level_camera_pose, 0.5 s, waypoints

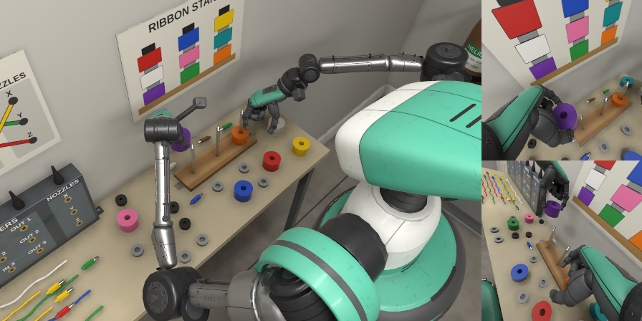R 111 900 799, -4 97 -25, -99 0 15, 33, tips 15 13 124, 15 79 125, 6 44 74, -10 40 66, -22 39 60. L -105 857 718, 31 93 20, 55 -1 -83, 34, tips 15 -12 124, 15 -79 126, 6 -45 64, -10 -41 58, -22 -41 52. Base. Camera 1081, 5 80 60, 100 -7 0
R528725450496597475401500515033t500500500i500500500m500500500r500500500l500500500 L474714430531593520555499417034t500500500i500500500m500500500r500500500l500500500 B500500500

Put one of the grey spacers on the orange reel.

R535745434503598480401500487030t500503500m501500500l501500500 L472717432531593521556500417019t500493499i501508499m500500501r500499500
